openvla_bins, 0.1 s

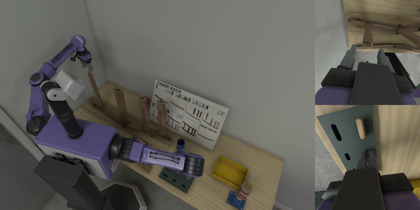R 141 439 1377, 3 65 76, 53 -65 54, 9. L -490 -262 1465, 3 65 76, 77 47 -43, 58. Base. Camera 1381, -3 -65 -76

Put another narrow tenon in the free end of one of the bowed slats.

128 126 125 128 128 128 0 128 128 128 128 128 128 159 128 128 128
